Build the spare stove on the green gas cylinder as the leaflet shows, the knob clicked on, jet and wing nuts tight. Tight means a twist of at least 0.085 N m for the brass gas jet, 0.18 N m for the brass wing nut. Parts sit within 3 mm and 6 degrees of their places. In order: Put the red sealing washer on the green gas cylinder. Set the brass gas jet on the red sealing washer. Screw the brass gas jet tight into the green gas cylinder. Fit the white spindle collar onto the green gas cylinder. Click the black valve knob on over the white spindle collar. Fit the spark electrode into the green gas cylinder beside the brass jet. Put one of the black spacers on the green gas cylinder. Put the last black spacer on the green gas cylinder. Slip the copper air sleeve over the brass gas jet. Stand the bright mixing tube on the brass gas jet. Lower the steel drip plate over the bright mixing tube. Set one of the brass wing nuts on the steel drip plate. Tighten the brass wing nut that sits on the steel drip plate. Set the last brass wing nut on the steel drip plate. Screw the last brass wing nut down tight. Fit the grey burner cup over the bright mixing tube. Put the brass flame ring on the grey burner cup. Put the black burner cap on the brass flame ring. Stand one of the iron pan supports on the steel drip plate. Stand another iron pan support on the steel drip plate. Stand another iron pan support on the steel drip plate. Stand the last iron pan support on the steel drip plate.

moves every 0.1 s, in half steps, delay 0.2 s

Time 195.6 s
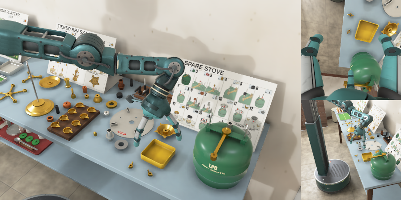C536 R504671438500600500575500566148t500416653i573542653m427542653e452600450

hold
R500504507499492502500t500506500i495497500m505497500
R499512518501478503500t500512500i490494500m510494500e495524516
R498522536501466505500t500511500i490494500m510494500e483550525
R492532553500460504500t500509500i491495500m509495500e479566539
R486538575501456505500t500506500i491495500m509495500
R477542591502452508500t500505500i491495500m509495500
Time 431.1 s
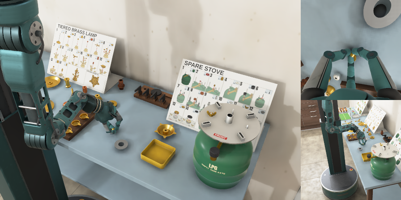C536 R459723497527595512410530468004t500491651i509505652m490506652e413659421

Ri489498495m513497494
Ri489498495m513497494
R500502500i489498495m513497494
Ri488498495m513497494
Ri488498494m513497493
Rt499501499i487497493m515496492
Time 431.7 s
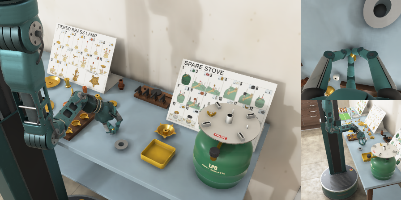C536 R459723497527596512410529468004t500491651i510506652m490506652e413659422

Rt499503498i486497492m516495491
Ri485497492m517495491
Rt500502499i489497494m513496493
Rt500501500i496499498m504499498
R501500498t500499500i501500500m499500500
R500498500t500498500i501501500m499501500
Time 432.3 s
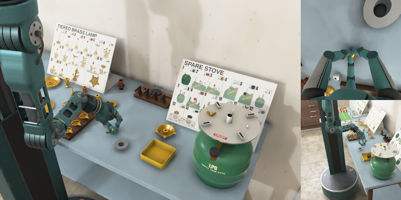C536 R459723497527596512410529468004t500492650i509505651m490506652e413659422

R500498500t500497500i501501500m499501500
R502496501t500496501i502501500m498501500
R502492501t500493501i505503500m495503500
R500486500t500491501i507504500m492504500
R498480499m495503501
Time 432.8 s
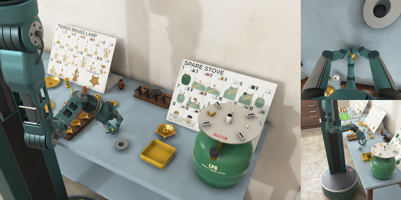C536 R459723497527596512410529468009t500489651i512507652m488507652e413659422

R500476500i503502501
R500474500t500498501
R500476500
R500480500
R500482500
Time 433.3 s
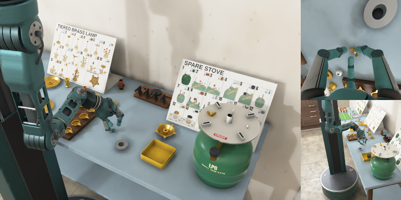C536 R459717497527596512410529468025t500480652i518511652m481511653e413659421

R500486500
R500492500
hold
hold
R501500498511508508500t500503500i497498500m503498500
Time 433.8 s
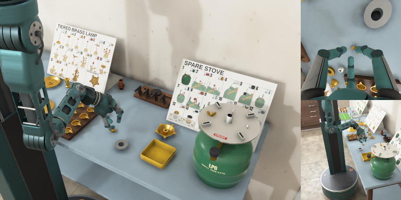C536 R459713497527596512410529468026t500479653i518511653m481511653e413659420

R502498497523516516500t500505498i494497497m506496497
R503498495528524522500t500503500i498499500m503498500
R502498494533530526500t500505498i494497497m506496497
R502496494538534529500t500508497i490494495m511494495
R502496494540538533500t500499501i501501501m499501501
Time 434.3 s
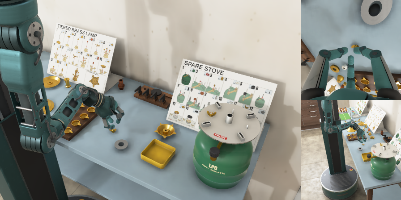C536 R459713497518596523404523482017t500483652i514508651m486508651e412658417

R502494494540542533500t500496502
R502494494540546531500
R502494494538546529500
R502494494538546529500
R501494496538550529500
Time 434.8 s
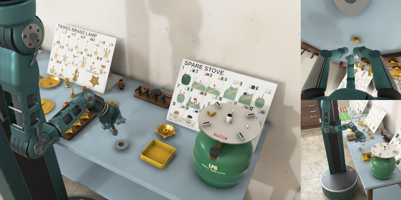C536 R459711496506584553403492522016t500483653i514508652m486508652e406657412

R502494497536550528500
R502494497535552527500
R501494498534552524500
R498496499534552524500
R498496499534554524500
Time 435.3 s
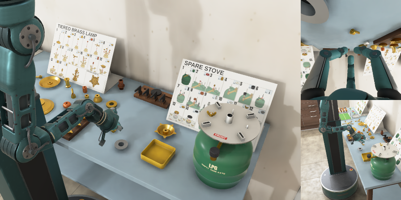C536 R460709496516564575429455554018t500482653i515509652m485509653e402656407

R500496500534556521500
R500496500532556520500
R499494502533556519500
R499496502533556519500
R499498502533558519500
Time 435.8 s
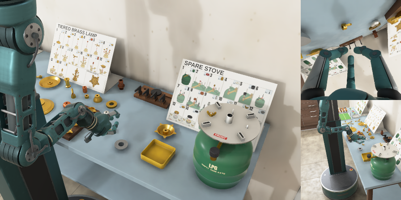C536 R460707495545545577472425560018t500482653i515509652m485509653e404655402

R499498502533558519500
R498498503533558519500
R498500503532558518500
R498502503533558516500
R498502503533558516500
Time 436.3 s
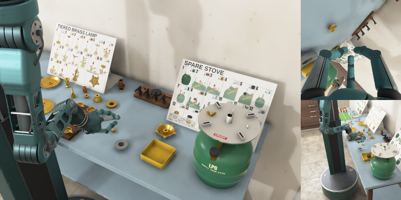C536 R460706495576534556514408537018t500482653i515509652m485509653e412656406

R497502505533558516500
R495502504531558515500
R495504504531558515500
R494506505532558513500
R494506505534560514500
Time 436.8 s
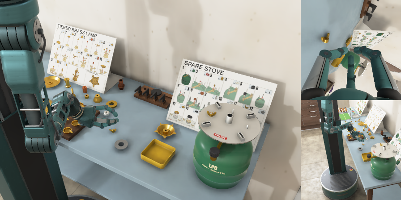C536 R460707495592534519536407493018t500482653i515509652m485509653e415659419

R494506505534560514500
R494508505531558515500
R494510505531558515500
R494512505532558513500
R493512507532558513500
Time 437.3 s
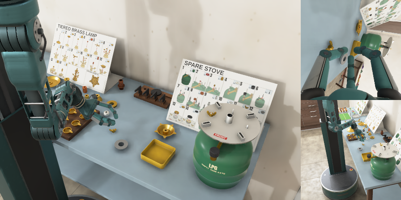C536 R458709496586547480530421446018t500482653i515509652m485509653e414659433

R493510507531552512500
R494510505527546510500
R495510504523540509500
R497508505519532508500
R498504503509518504500
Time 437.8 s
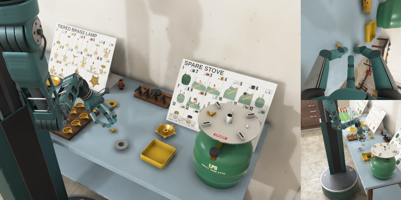C536 R455713497563565457502443418018t500482653i515509652m485509653e415658442

hold
R498500499500500500500
hold
hold
hold
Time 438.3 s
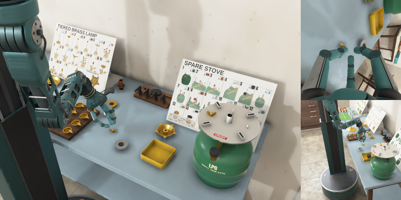C536 R455714497553571454491450414018t500482653i515509652m485509653e416657443

R501514498
R500526497
R498528499
R500528500
R502524501
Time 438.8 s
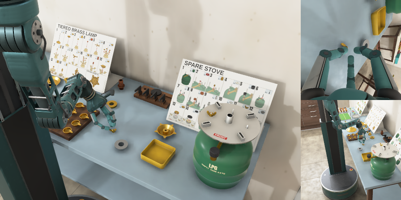C536 R454718497553571454491450414018t500482653i515509652m485509653e416657444

R500516500
R500508500
hold
hold
R498502499500498500500t500501501i498499500m503498500
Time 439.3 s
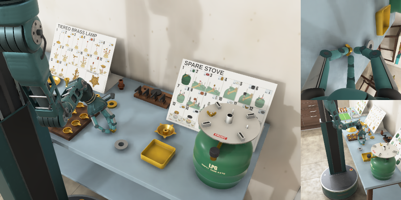C536 R455722497554571454491450414017t500484652i515509652m485509653e416657445

R499502502t500504501i496498500m505497500
hold
Rt500504500i496497500m504497500
Rt500501499i499499499m502499498
Rt500504498i495497497m507496496
Rt500507496i492496495m510494493
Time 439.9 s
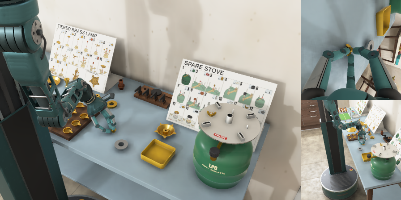C536 R454722498554571454492450414009t500488653i512507653m488507653e416657445

Rm510494495
Rt500505498i499499499m505497497
Rt500505498m506496497
Ri499499500
Rt500506497i499499500
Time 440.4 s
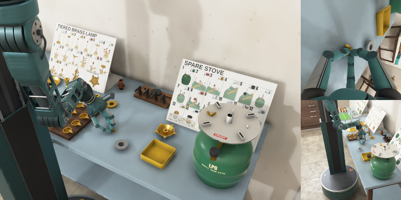C536 R455722497554571454492450414004t500488652i506504649m490506652e416657445

hold
R500498500
R500494500m507495496
R500492500m507495496
R500490500t500504498i501500500m505496497
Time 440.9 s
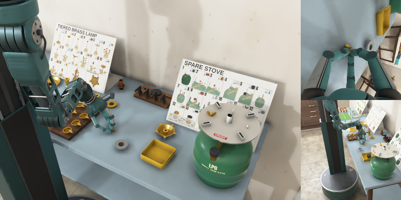C536 R455722497554571454492450414003t500488652i506504649m490506652e416657445

R500488500t500503498i502501500m504497498
R500486500m504497498
Rm504497498
Rm504497498
hold
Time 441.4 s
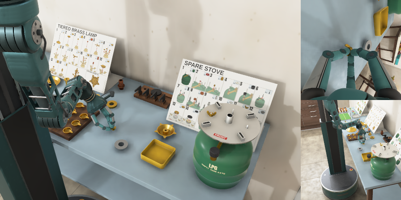C536 R454719498554571454492451413005t500488652i507504649m490506652e416657444

hold
R501492498497498505500
R503486500492496511500
R504486501488492524500
R506490499486486534500
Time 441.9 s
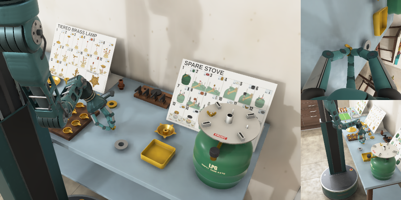C536 R455718497553571454493449414005t500488652i508504649m490506652e416657444

R508494499487480542500i499500500m504496497
R511496498491476550500t500505498i498499500m506496497
R511494498501474554500t500506498i497498499m507495496
R511496495511472554500t500507497i496498498m507494495
R512498494519470553500t500507497i496498498m509494495
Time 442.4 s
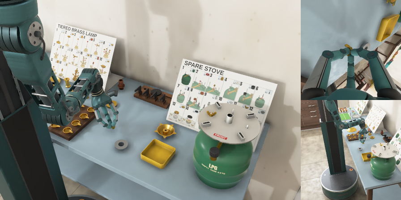C536 R456716497535581453524443421005t500488652i507504649m490506652e421656447

R512500494529472550500t500508496i496498498m510493494
R512504494536476545500m509493495
R511506491543480543500m509493494
R511508491547486541500m509493494
R510510493548492536500m509493494
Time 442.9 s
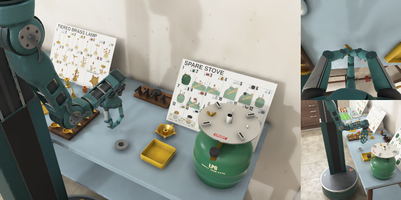C536 R458716496502597477564482426002t500489652i505503649m490506652e428656444

R510510493547500531500m509493495
R509510494542504527500t500507497i499499499m507494496
R506506495535508523500t500505497i501500500m505495497
R505504496530508516500m506495496
R502502497516506509500m506494496
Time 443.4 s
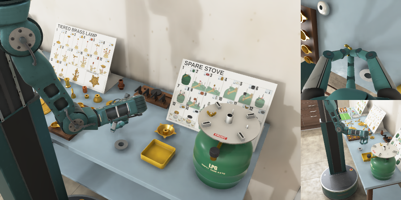C536 R460719495471593520566535433002t500489652i505503649m490506652e434656438

R500500500503502502500t500504499i502501501m504495498
Rm503496499
R500500500m503496498
Rm503496498
Rm504496497
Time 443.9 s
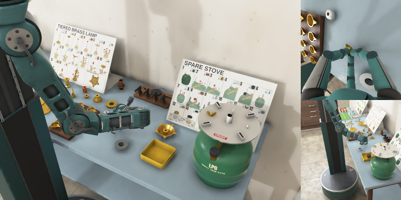C536 R460719495465587534560549437004t500488652i506504649m490506653e435656437

Rm504496497
Rm504496497
R500502500m504496498
R500510500m504496498
R500516500m504496498
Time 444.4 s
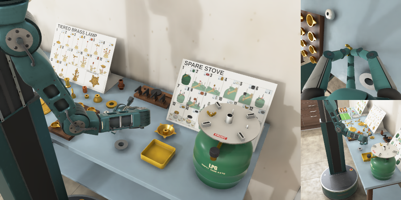C536 R460719495465587534560549436004t500489652i507504650m489506652e435656437

R500516500t500503498m504496497
R500512500m504496497
R500506500m504496497
Rm504496498
R500500500m504496498
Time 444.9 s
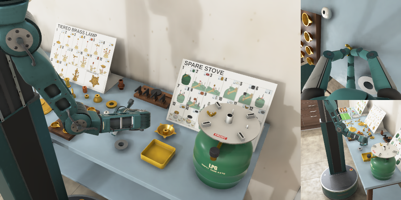C536 R461722495465587534560549436004t500488652i507504650m489506652e437655438

Rm504496498
Rm504496498
R500502500m504496498
Rm504496498
Rm504496497
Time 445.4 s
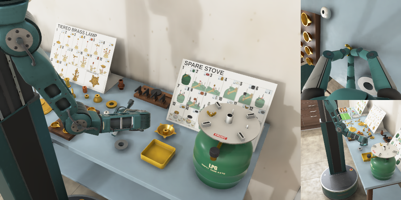C536 R461723495465587534560549436005t500488652i507504650m489506653e437655438

Rm504496498
Rm504496498
Rm504496498
Rm504496497
R500502500m504496497
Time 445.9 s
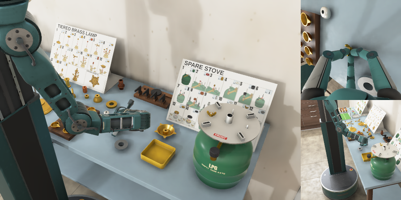C536 R461723495465587534560549436004t500488652i507504650m489506653e437655438

Rm504496497
R500502500m503496498
Rm503496498
Rt500504498m504496498
Rt500505498i499499500m505495498
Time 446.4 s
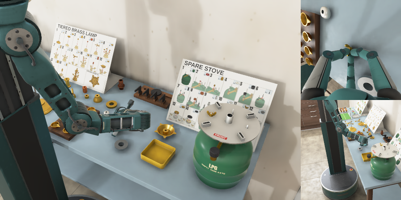C536 R461723495465587534560549436004t500488652i507504650m490506652e437655438

Rt500504499m504496498
Rt500501500i499500500m501499500
R501500498t500499500i501501500m499500500
Rt500499500i502501500m498501500
R501500498t500498499i503502500
R502500497t500498499i503502500m497502499
R506496495t500496499i504502500m496503500
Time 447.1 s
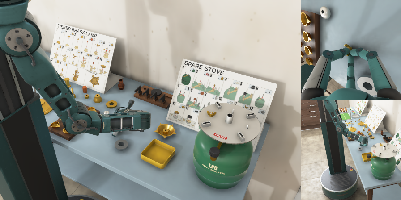C536 R461723495465587534560549436006t500487653i507504650m489506652e437655438

R509494491i502501500m495503500
R514492488t500497500i503502501m497502500
R516490484t500498501i504502502m499501500
R516488484i504503503
R516490484
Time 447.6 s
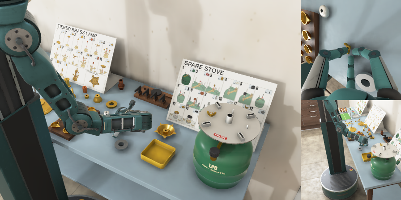C536 R463722493465587534560549436015t500482652i511506650m484509652e438655437

R515492486i502501501
R511492488
R509494491i501501500
hold
hold
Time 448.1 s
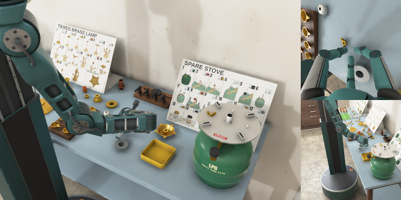C536 R467719489465587534560549436020t500481652i515509652m484509652e440655436

hold
R493496503495494489500m499500501
R487492508491488479500i501500500
R480488511484484471500
R476486513479480468500
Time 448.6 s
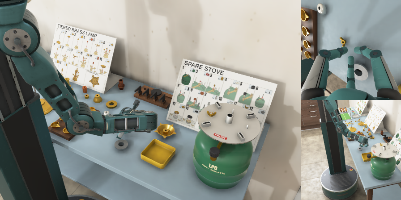C536 R467719489467589532562546437021t500481653i516509652m484509652e439655436

R475486514476478468500
R478488514476480471500
R481490513478484475500
R486492510482486480500
R492496504489492487500
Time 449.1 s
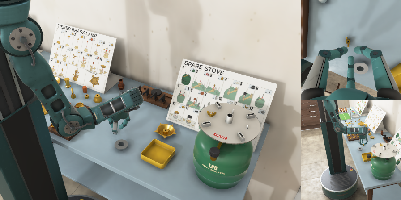C536 R462716492490599509582513444022t500481653i517510652m483510653e429657437

hold
R500500500
hold
hold
R496514502499490502500
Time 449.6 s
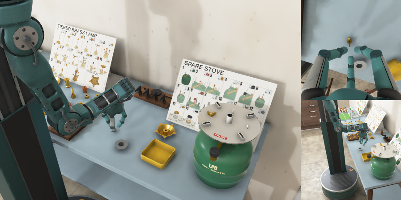C536 R460715493500600500586500449022t500481653i517510652m483510653e427657438

R494526505499484502500
R495528504500488500500
R499526502
R500522497
R501518498
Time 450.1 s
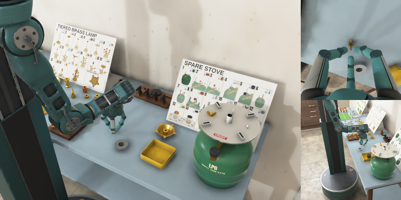C536 R459719493500600500590500456022t500481653i517510652m483510653e428657440

R500510500
hold
hold
hold
Rt500503500i498499500m503498500
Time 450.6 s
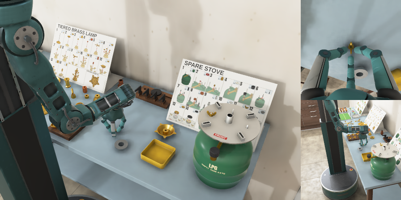C536 R459723493500600500590500456022t500481653i517510652m483510653e428657440

Rt500505500i496498500m505497500
Rt500505500
Rt500505500i496497500m505497499
Rt500505500i496497500m505497499
Rt500505500i496497500m505497500
Rt500505500i495497500m504498500
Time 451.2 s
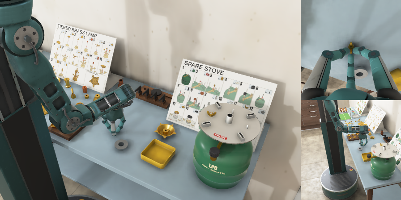C536 R459723493500600500590500456010t500487653i513507653m489507653e428657440

Rt500505500i495497500m504498500
Rt500502499i497499499m502499499
Rt500505497i494496496m506497497
Rt500507495i491495493m508495494
R500494500i491495494
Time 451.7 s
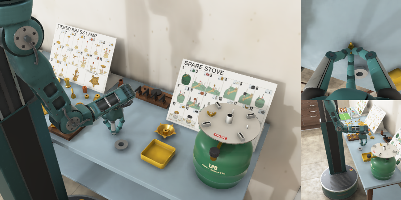C536 R459723493500600500590500456002t500491653i510506654m493504653e428657440

R500484500t500508496i491494495m507496496
R500478497505496496500t500507497i492495496m505497498
R502476494510492493500t500505498i493496497m504498499
R509470487519486484500
R516466477526478477500
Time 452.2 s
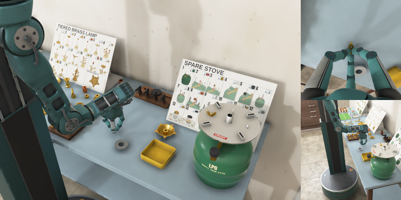C536 R459719493502600503591500458000t500492652i509505653m494503652e427657439

R527462458528472468500t500506497i492495496m505497497
R540460440523468460500t500507497i492495495
R550460423514468453500i491494494m506496496
R557462408503468448500t500508496i490494494
R559464402490472449500
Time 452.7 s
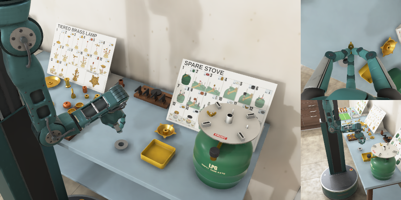C536 R467709483526593528596480479000t500492653i509505653m494503652e416659428

R558466401479476451500i491494495
R554468399468478455500
R552468395462482461500
R549468393455484466500
R546466393451486473500
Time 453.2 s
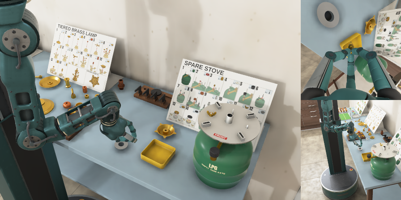C536 R483699456557578525579440509000t500492653i509505653m494503652e404658423

R543466394448488480500
R540466391446490489500i491493494
R537464389446490496500i491493494
R535462388450490501500i491493494
R533460388453490508500i491493494
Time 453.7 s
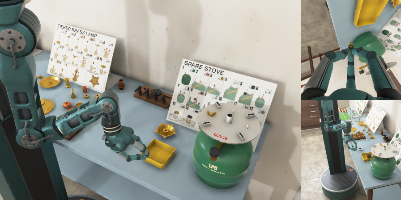C536 R495689426569573500564440548000t500492653i509505653m494503652e404658425

R528460388454490514500i491493494
R525460388458490517500i491493494
R522458386465490522500i491493494
R520456385470490525500i491493494m505497497
R518454385474490526500i491493494
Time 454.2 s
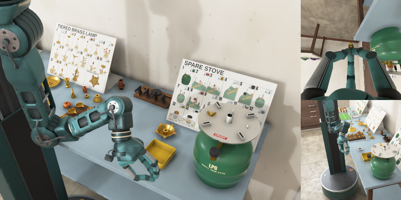C536 R502679395561576478561471574000t500492653i509505652m494503652e417659426

R513454384480490528500i491493494
R510452385485490528500i491493494
R510450385491492530500i491493494
R508448385495492531500i491493494
R503448385501494530500i491493494
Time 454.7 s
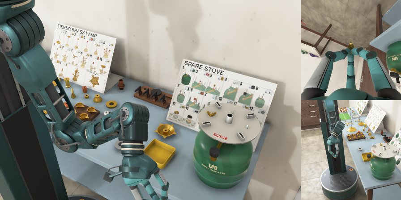C536 R504667363543585470556501583000t500492653i509505652m494503652e437656418

R500448385506496529500i491493494
R499448387514498529500i491493494
R500450390519500528500i491492495
R500456400522502528500i491492495
R501462415524506525500i491492495
